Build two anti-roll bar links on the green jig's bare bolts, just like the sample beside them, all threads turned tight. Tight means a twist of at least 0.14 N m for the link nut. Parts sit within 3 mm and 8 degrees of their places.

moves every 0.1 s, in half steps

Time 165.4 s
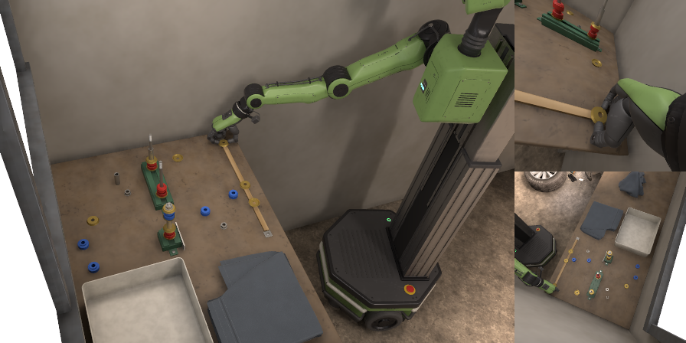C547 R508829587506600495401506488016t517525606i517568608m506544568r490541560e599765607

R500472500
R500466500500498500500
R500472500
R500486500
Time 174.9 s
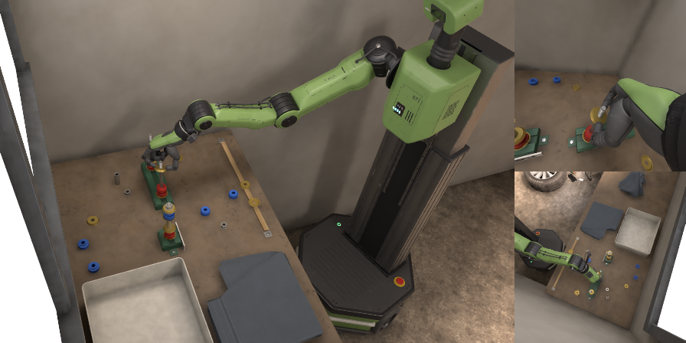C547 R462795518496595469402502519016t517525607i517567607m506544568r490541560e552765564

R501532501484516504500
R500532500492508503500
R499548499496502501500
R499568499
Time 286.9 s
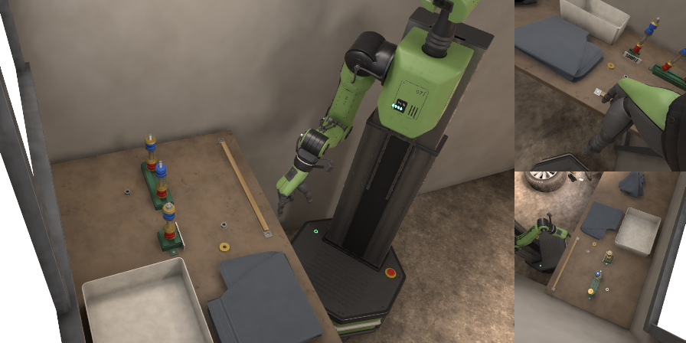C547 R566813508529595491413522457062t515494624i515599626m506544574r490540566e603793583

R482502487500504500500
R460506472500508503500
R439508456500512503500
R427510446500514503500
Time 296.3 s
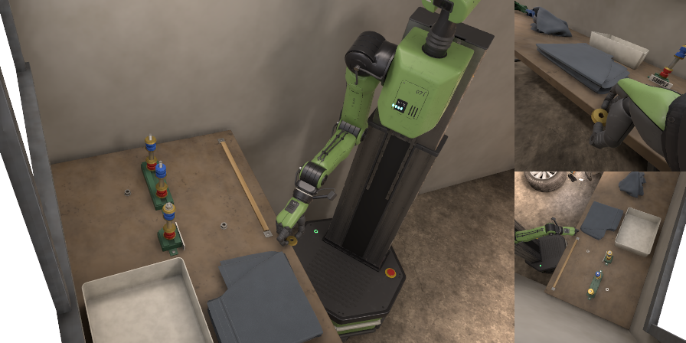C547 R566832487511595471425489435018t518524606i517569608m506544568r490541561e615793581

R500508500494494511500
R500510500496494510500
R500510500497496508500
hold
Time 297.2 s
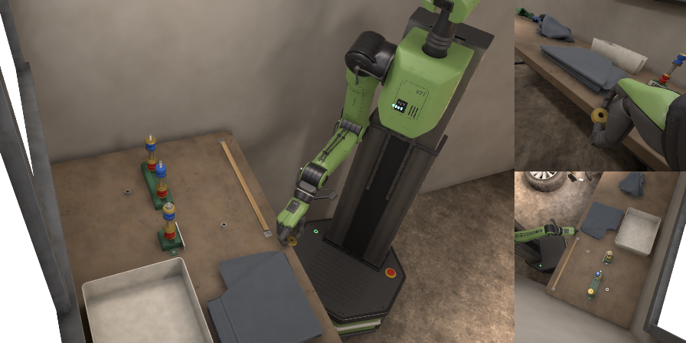C547 R566832487506595468428482433017t517524607i517568607m506544567r490542559e617792583

R499498499501502496500m500500497r500501497
R499498499501502496500m500501498
R497498497501502496500t500502499i500497499
R500498497501502496500m500500501r500499501
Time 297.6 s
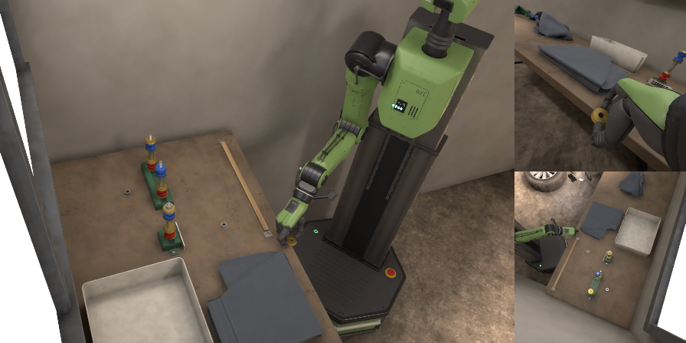C547 R565832487509595469426485434018t517524607i517568607m506545564r490542557e616792582

R500498497501502496500m500499503r500499502
R499498499r500499503
R499498499503502497500
R499498499501502496500
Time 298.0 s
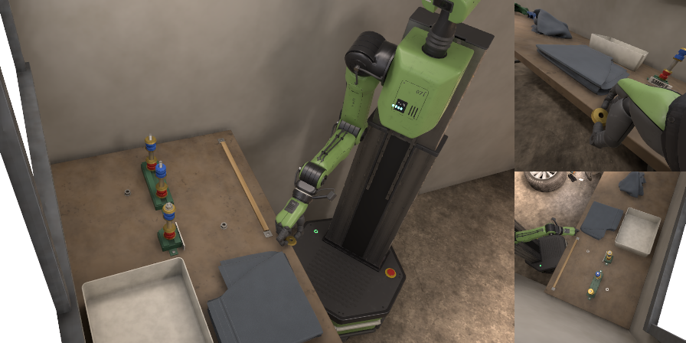C547 R565831487511595470425488435017t517524607i517568607m506544567r490541560e615793581

R499498499501502496500
R499498499501502496500
R499498499501502496500
R499498499501502496500
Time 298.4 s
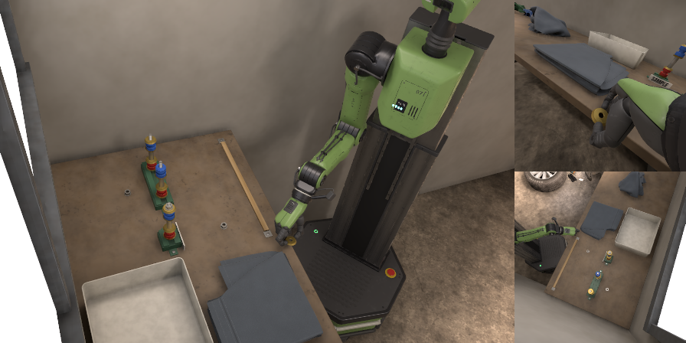C547 R565831486513595471423491436017t517524607i517568607m506544567r490541560e614793580

R499498499501502496500
R497496497503502497500
R494494497504502496500
R489488494503504494500
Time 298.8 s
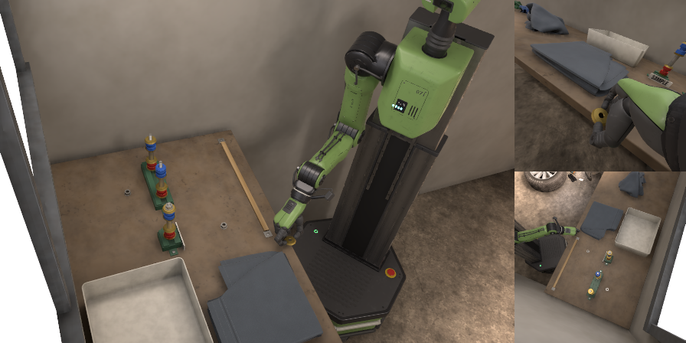C547 R564830486515595473422495437017t517524607i517568607m506544567r490541560e613793579

R484484493504506493500
R480482491504506493500
R480482491506506494500
hold
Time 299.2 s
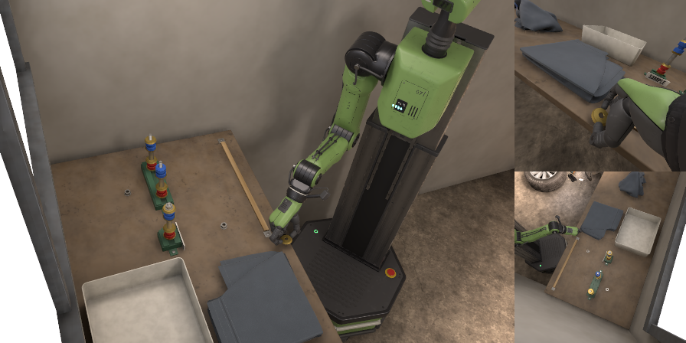C547 R561827484518595475419500441017t517524607i517568607m506544567r490541560e608794575

R496496499501502499500
hold
hold
R500494500
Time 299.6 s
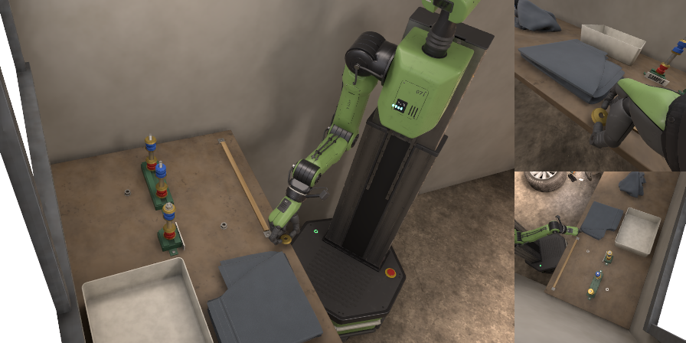C547 R560827484518595475419500441017t517524607i517568607m506544567r490541560e607794574

R496490499
R479482504501504501500
R456476510506508503500
R432468517507514504500
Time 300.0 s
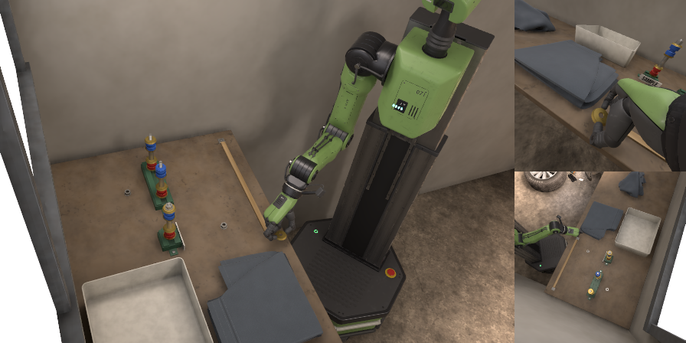C547 R554822485516596477417501444017t517524607i517568607m506544567r490541560e603794574

R417460521507520504500
R408456524507524504500
R405454527507528504500
R405452527507530504500
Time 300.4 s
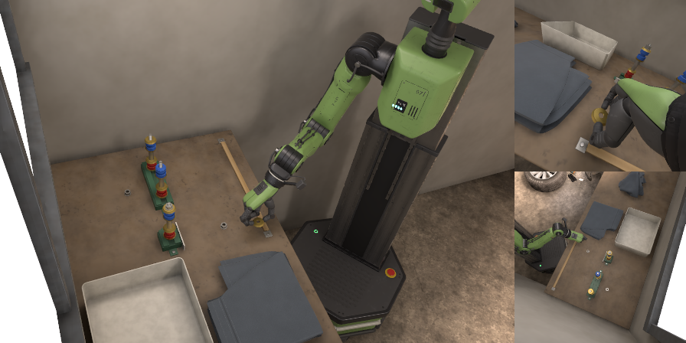C547 R536814490509597479408500460017t517524607i517568607m506544567r490541560e585792574

R405452527507532504500
R405450529504536504500
R407452531503538503500
R409452531501538504500
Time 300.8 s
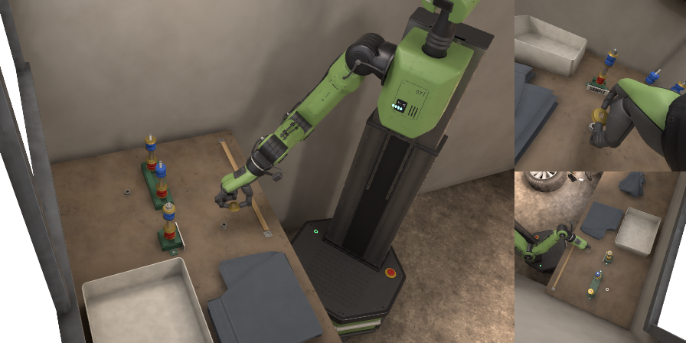C547 R516804496502598480401499485017t517524607i517568607m506544567r490541560e568786573

R409452531501538504500
R411452532501538504500
R412452534501536504500
R412452534501536504500
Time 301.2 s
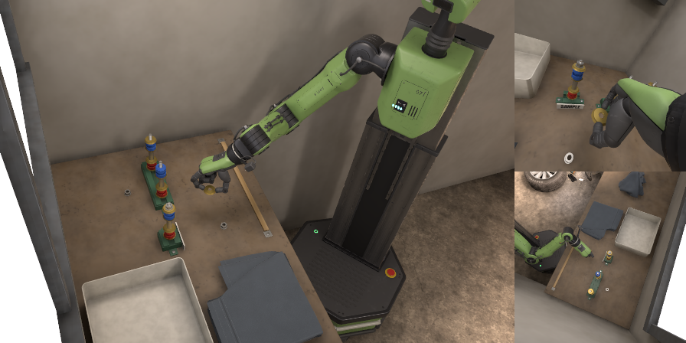C547 R498794502494598481401496512017t517524607i517568607m506544567r490541560e555779571

R412452537500538503500
R412452539499538504500
R409456542499536504500
R409462542497536503500
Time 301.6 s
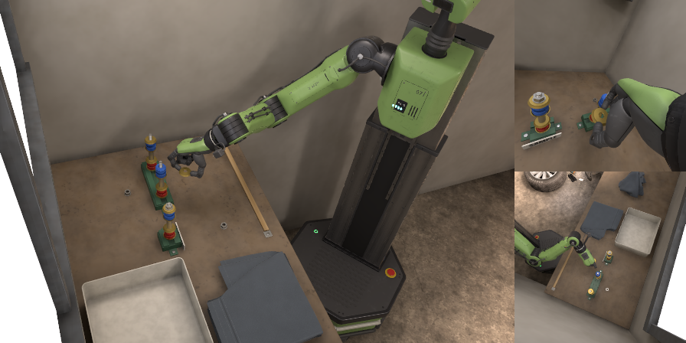C547 R479785509487598483408495538017t517524607i517568607m506544567r490541560e544770568

R412472542496536499500
R426490537494534497500
R441504531496528496500t499503498
R463512523496520496500i500496499m500501499r500500499
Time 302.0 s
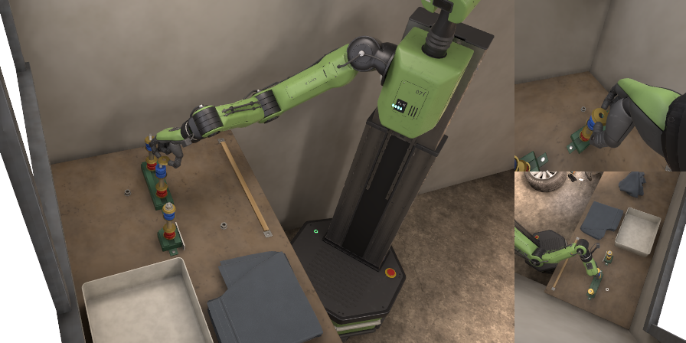C547 R464784516487598483418499558017t517524606i517569607m506544567r490541560e537762564

R479510513497512497500t499503499
R491506506t500501499i501497499
Rm500500501
Rr500500501
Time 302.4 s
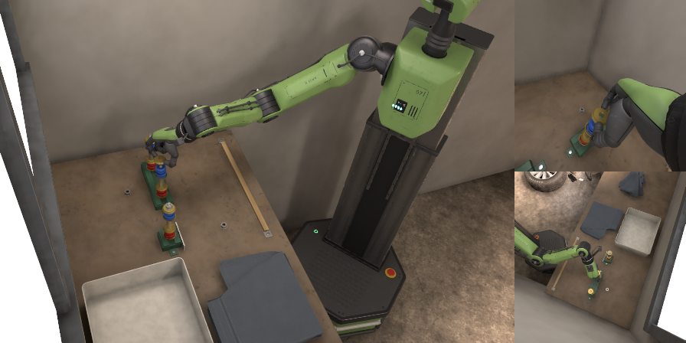C547 R462785517487597482420500560017t517525606i517569608m506544567r490541559e537761563

R501500501i500497499
hold
hold
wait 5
R501500499500498500500
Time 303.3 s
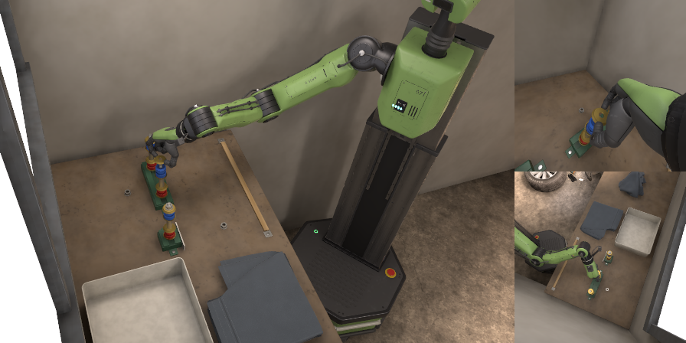C547 R462785517487597482420500560017t517525606i517569608m506544567r490541560e537761563

R501502499501496501500
R501502499501496501500
R500502500501496501500
R500502500500494503500
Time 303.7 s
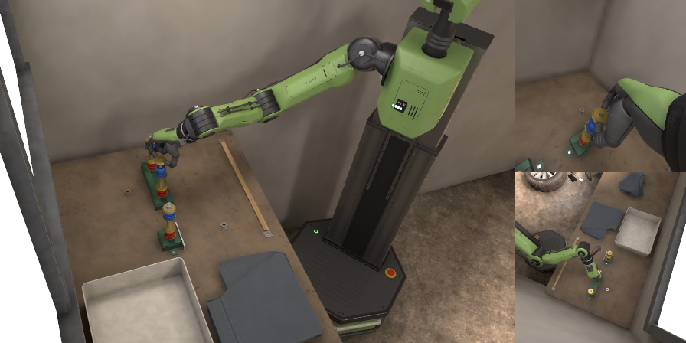C547 R462785517486598483418499558017t517525606i517569608m506544567r490541560e537762564

R500504500501494504500
hold
R500502500501496501500
R500502500501494501500
